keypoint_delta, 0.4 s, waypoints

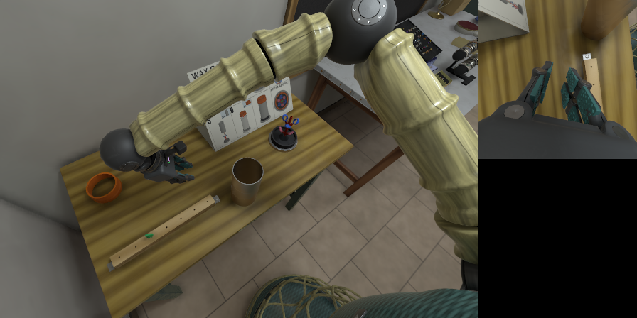R -136 583 309, 33 90 27, 21 21 -95, 28. Base. Camera 707, 5 85 53, 100 -6 0

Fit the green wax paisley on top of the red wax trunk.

R437512365479516479505499477 B500500500
